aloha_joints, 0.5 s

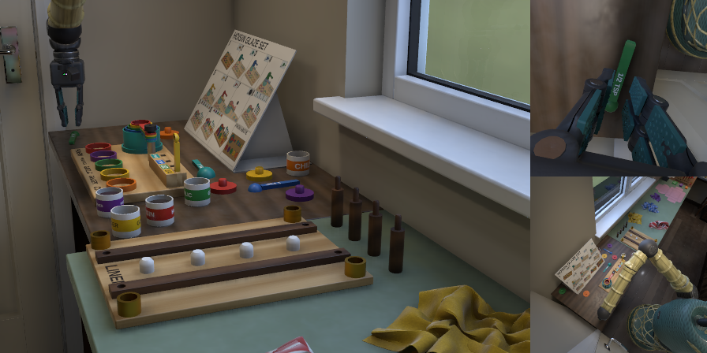R joints 125 5 57 107 -59 -57 12, 600 163 57, 0 -1 -100, -93 36 0, 21. Torso joints 503. Base. Camera 90 -1734 497, 47 83 -30, 87 -50 0
[2.185, 0.091, 0.998, 1.861, -1.022, -1.003, 0.212, 0.19, 0.503, 0.000, 0.000, 0.000]

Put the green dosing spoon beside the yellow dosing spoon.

[2.169, 0.078, 0.974, 1.861, -1.041, -0.971, 0.220, 0.19, 0.503, 0.000, 0.000, 0.000]
